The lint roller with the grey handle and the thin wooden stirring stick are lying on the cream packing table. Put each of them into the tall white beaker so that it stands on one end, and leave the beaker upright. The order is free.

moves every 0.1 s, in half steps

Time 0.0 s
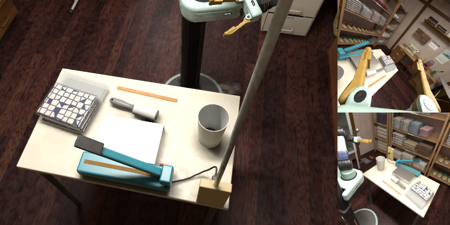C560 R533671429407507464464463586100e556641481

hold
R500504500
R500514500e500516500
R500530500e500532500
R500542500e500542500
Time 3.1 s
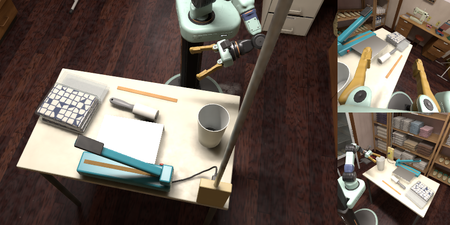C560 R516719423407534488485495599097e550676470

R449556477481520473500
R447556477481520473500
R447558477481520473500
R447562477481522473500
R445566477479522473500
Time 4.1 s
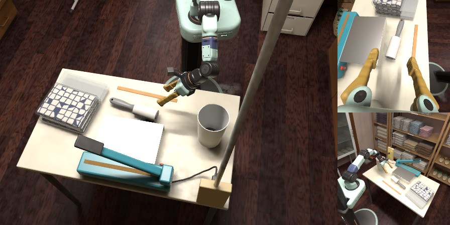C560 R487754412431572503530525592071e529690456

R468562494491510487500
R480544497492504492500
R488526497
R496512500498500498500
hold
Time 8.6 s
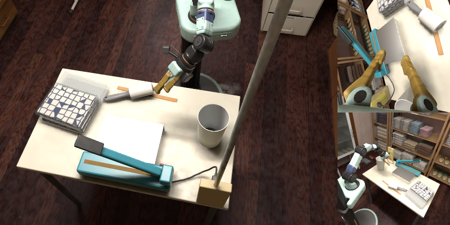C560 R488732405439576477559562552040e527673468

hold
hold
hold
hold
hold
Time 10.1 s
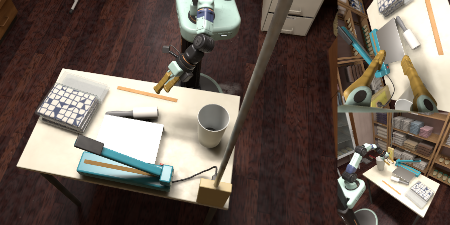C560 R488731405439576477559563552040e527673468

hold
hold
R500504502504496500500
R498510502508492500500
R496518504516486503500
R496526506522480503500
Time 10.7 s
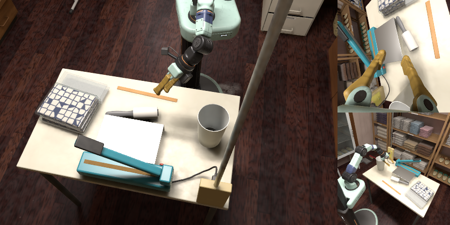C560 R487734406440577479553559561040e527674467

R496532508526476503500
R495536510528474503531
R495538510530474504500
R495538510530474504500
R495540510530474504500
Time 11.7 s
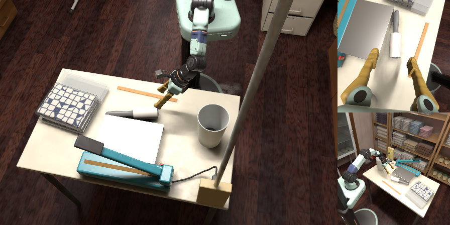C560 R484756411442581493511516598071e525683460

R487552509528474503500
R486550505524478503500
R488540503516484501500
R492528502510490501500
R496514500
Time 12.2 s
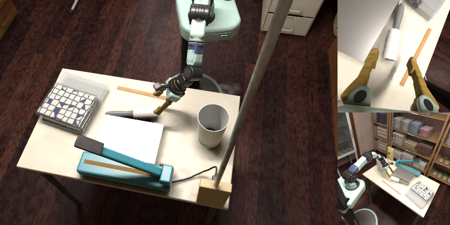C560 R481766413441581498496500600071e523691456

R498506500
hold
hold
hold
R494514500
R486532499
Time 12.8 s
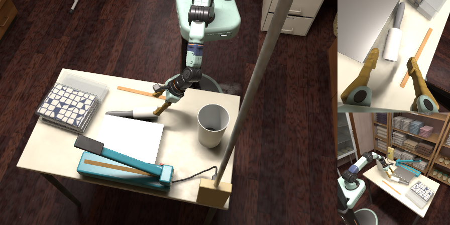C560 R480769413441581498496500600071e522693456

R478554497
R474566497500502500500
R476560499
R482544499
R490526499
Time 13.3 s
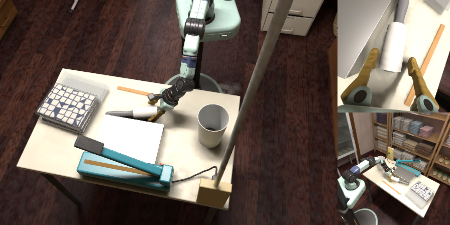C560 R475783412441580499497499600071e519705453

R496514500
hold
hold
hold
R500500500500500500469
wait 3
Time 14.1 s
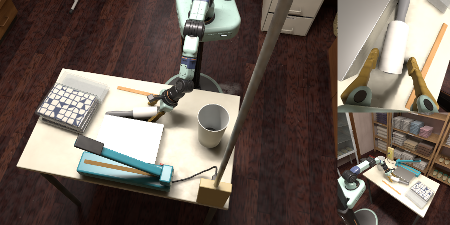C560 R474784412441580498497500600071e518707453

hold
hold
hold
hold
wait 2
R500490500
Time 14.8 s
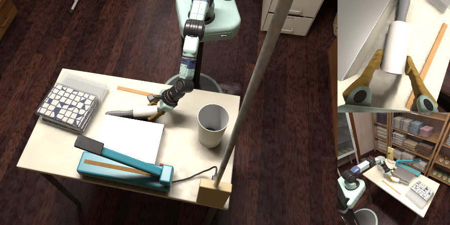C560 R474784412441580498497500600050e518707453

R500478500
R500456498498502500500
R504436498494504502500
R508420496484510501500
R512410495476516499500
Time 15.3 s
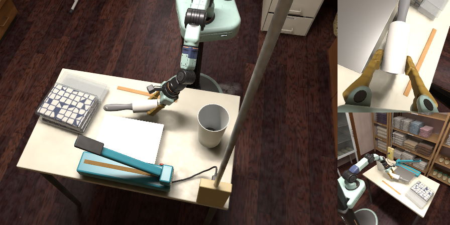C560 R476769411441580495502508600050e519696456

R516412493472520497500
R519418491470522496500
R523422489468524496500
R525422487468524494500
R527424487468522492500
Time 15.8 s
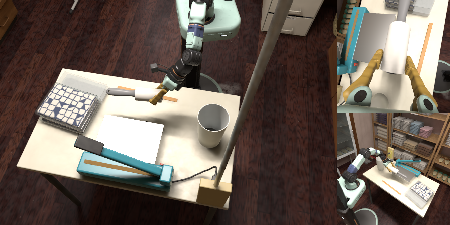C560 R481747409442580484523535591050e523680463

R529426487468522492500
R529428485468522492500
R531428486468522490500
R535432484471522488500
R537434484471522488500
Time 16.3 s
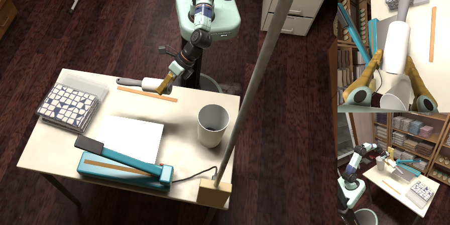C560 R490729405445579473544555571050e527671470

R537436482469520488500
R539438482469520488500
R539442482469520486500
R539444482469520484500
R541448482471520482500
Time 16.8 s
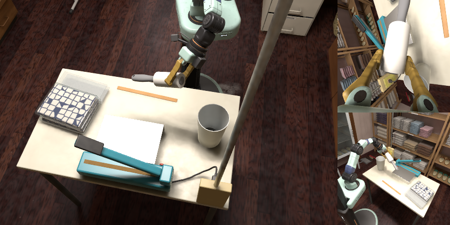C560 R500713400449576461563565543050e530668474

R541450482471518482500
R541454480469518482500
R541456482469518482500
R541458482471516480500
R541462482471516478500
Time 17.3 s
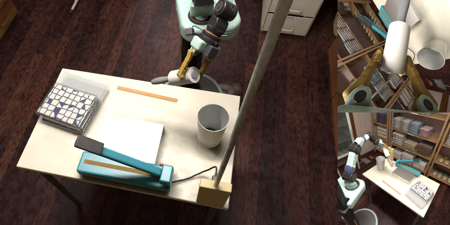C560 R511701395454572448579560514050e533667476

R539466482471516478500
R539470482471516478500
R537474484471514476500
R537478484471512476500
R537480484473512475500
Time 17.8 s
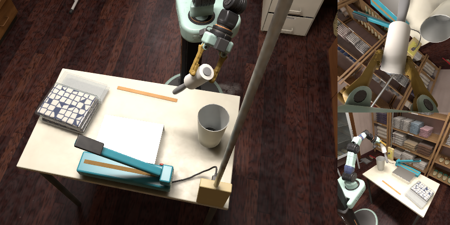C560 R520695391460567437589545491050e536666477

R537484484473512473500
R535488486473512473500
R531492488475510473500
R529494487475508473500
R527498487477508473500
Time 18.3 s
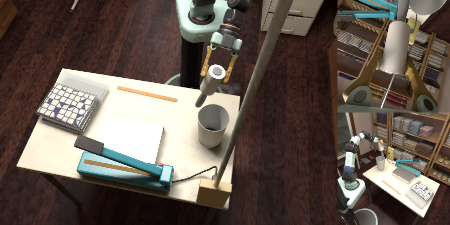C560 R530692387470559425595514473050e537664480

R522500491481506475500
R518500493485504479500
R512502497489504485500
R506502498494502492500
R502500500
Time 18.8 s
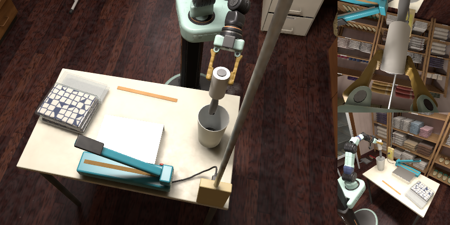C560 R534692385475555420595498469050e536663482

R500498500
hold
hold
R500512498
R498530494502500498500
R497558490508500498500
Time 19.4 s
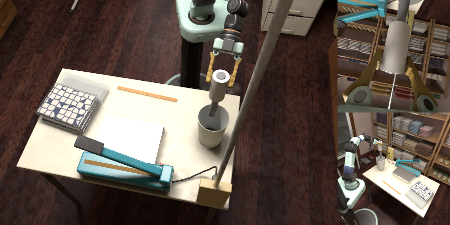C560 R534697384475556421595498469050e536664481

R497584486512500497500
R497602484514500497500
R495610482516500497500
R495612482516500497500
R497610482516500497500
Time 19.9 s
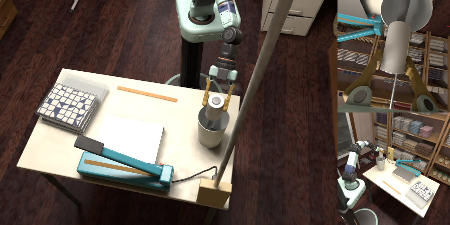C560 R533724380477566429595499469050e537671471

R497598486514500497500
R499580488510498497500
R498556492508498498500
R498536496506500498500
R498520498
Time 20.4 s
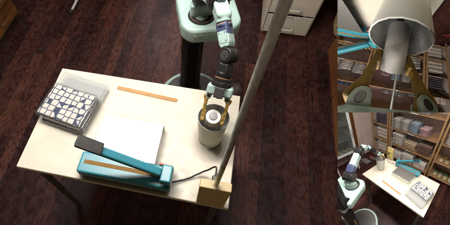C560 R532741377479572435595500469050e537680463

R500510500
hold
R500506500
hold
hold
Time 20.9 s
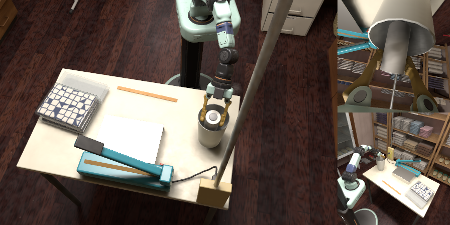C560 R532741377479572434595500469050e537680462

hold
R500500498500500500500
hold
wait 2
R500500500500500500516
hold
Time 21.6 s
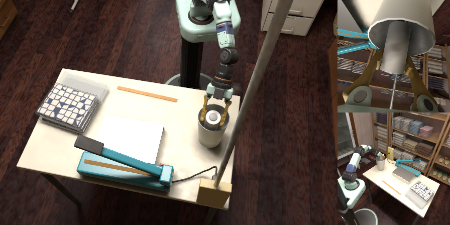C560 R532741377478572434595500469050e537681462

hold
hold
hold
R502494506
R503484516
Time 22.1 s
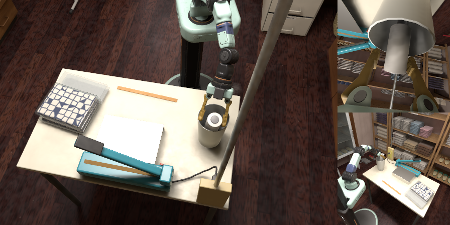C560 R532741377478572434595500469066e538680463

R508460532
R515434549
R519420557
R517418557
R514436545
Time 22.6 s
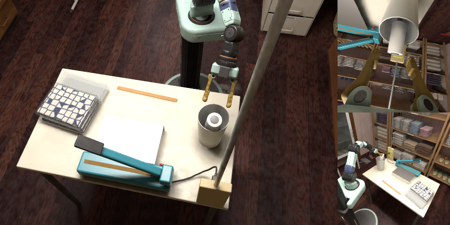C560 R536724389479572434595500469066e538668475

R508458530
R505478514
hold
hold
hold
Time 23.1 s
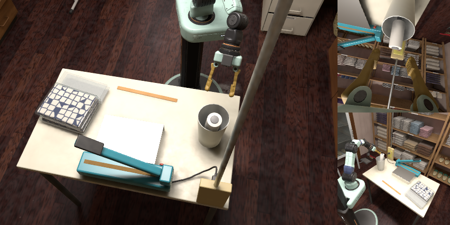C560 R537719393478572434595500469066e538665480

hold
R498502504500504498500
R494506506502508498500
R489512509502514500500
R483520513502520500500
R477526519502528498500
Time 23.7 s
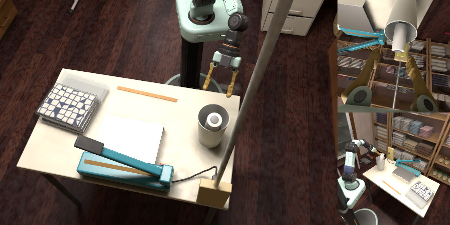C560 R535721395473573438592500460066e538665479

R471530524504534498500
R466534528506538496500
R464536532508538494472
R462536534508538494500
R462538536508538494500
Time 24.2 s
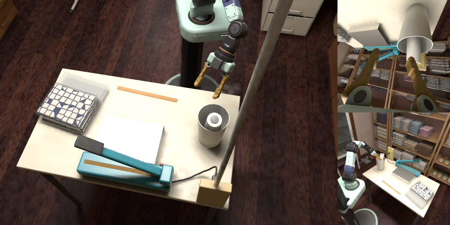C560 R527730402458578453574499432066e539667476

R462538536508538492500
R462538536509538490500
R460538536509538488500
R460540538507538488500
R462540538507538488500
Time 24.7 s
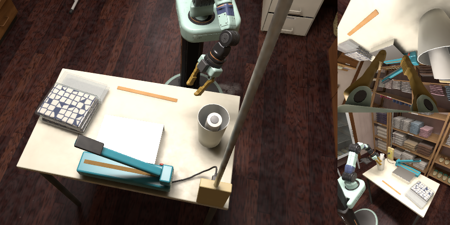C560 R516740412452584475546499411038e536669473

R462540538507538486500
R462542538507536484500
R462546538505536484500
R464548536503536484500
R464550534503536484500
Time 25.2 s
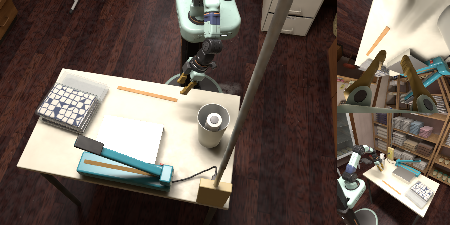C560 R506752422459591494514499401038e530672469

R466554532501536482500
R468558530501534482500
R471562526499534482500
R475566523499532484500
R481562515497526488500
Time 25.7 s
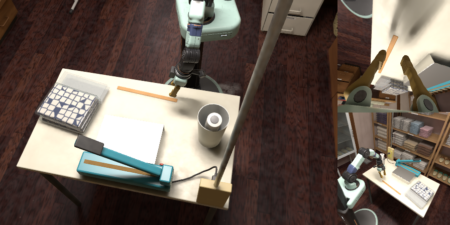C560 R498768429475597505482500402038e521678465

R487554509497518490500
R494540506498512494500
R496524504500506496500
R498512500
hold
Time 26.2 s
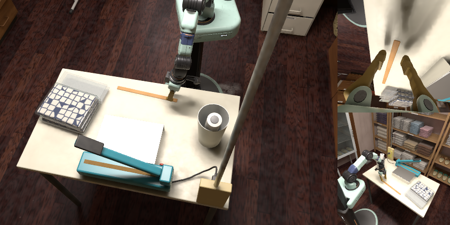C560 R496778431481598506472500404038e517683462

hold
hold
R500508500
R498520500
R496532502500500502500
R494538500
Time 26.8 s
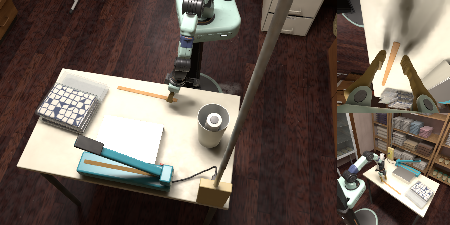C560 R496782431480598506472500404038e517686460

R496536500
R498528502
R498518502
R498512500
R498512500500500500490
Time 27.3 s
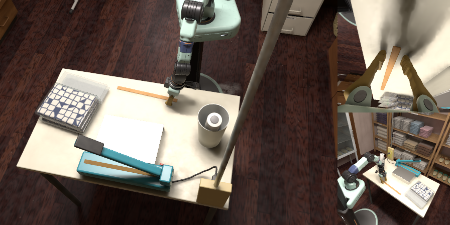C560 R495787431480598505473500404038e516690458

R498512500500500500490
R498512500500500500490
hold
R498512498500500502490
R496512496500500502480
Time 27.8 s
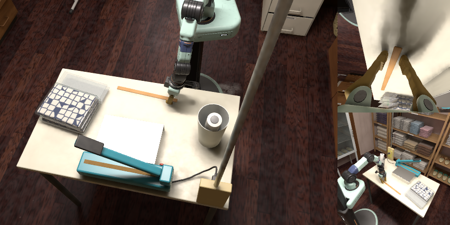C560 R496787432480598505472500404029e516690459

hold
hold
hold
hold
hold
hold
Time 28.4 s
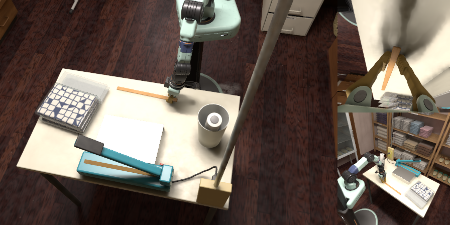C560 R495787432480598505473500404016e516690458

R498494496
R498474496
R500440498500502500500
R502414500498504502500
R504396496494506506500
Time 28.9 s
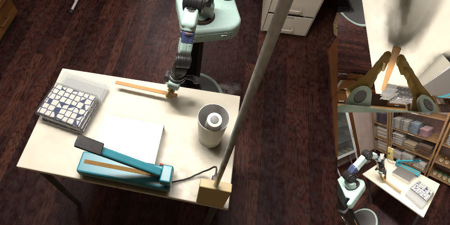C560 R495773431479598504471497404016e518682462

R506388492491508510500
R509386488489510513500
R509386486487512515500
R513388485481512515500
R513388483477512515500
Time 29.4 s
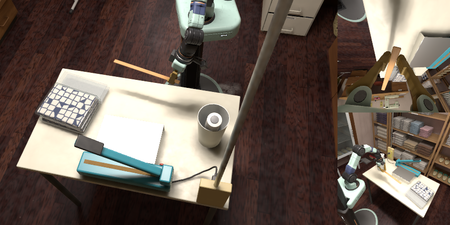C560 R498744427467594493463480409016e525667475

R515390481473510515500
R517392479469510512500
R519396475468508508500
R519400475464508506500
R519406473462506502500
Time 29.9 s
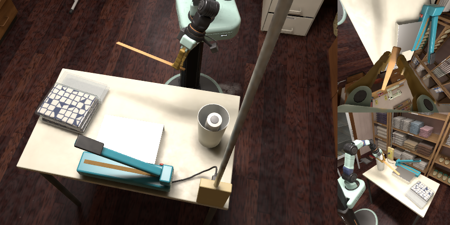C560 R503716421458585470459452422016e529660489

R521412473460504498500
R523418473460502494500
R523424473460502492500
R521430473463500488500
R521436475463498484500
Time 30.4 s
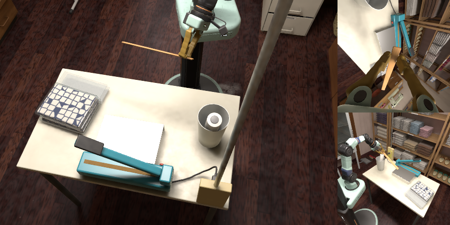C560 R509696415463573443453432443016e530658498

R521442475465498480500
R521448477467496478500
R521452477467494476500
R521456479469494474500
R521460479471494472500
